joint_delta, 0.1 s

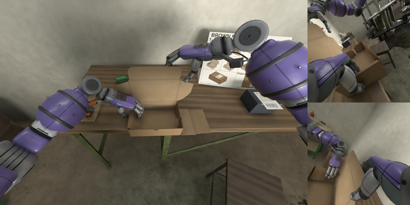R joints 81 42 -38 100 90 -65 -25, 549 -90 1042, 14 31 -94, 40 85 34, 63, tips 15 8 124, 21 86 125, 4 86 125, -13 87 121. L joints 63 35 -39 88 87 -74 -60, 494 98 842, 1 -16 -99, -4 99 -16, 31, tips 15 -26 123, 21 -72 124, 4 -73 124, -12 -72 121. Torso joints 426. Base. Head 0 48. Camera 167 0 1306, 67 0 -74, 0 -100 0

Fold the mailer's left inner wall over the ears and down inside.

R500500500499500500500499t500500500i501500500m500500500 L510497481496472492516493t500496500i500506500m500503501r500504500 B500500500 E500499
